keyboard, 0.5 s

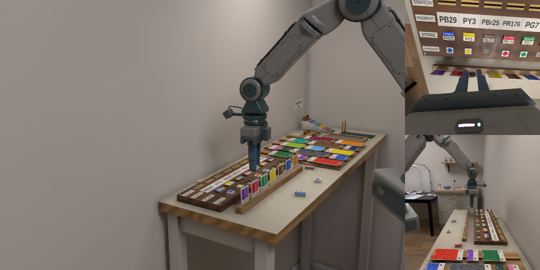R 144 411 1227, 0 100 -1, 45 1 89, 20. Base. Camera 491, -1 25 97, 100 2 0

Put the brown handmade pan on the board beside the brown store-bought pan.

> a8 f45 w48 e7 x4
